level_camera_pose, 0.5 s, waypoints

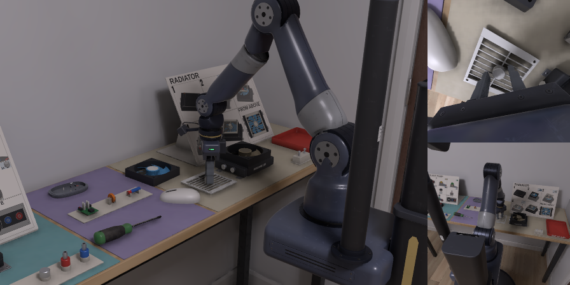R 9 667 1543, 0 100 0, -7 0 100, 40. Base. Camera 692, 1 34 94, 100 -3 0
R502667636500600500493500600040 B500500500

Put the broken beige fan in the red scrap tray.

R509652644500600500523500597052
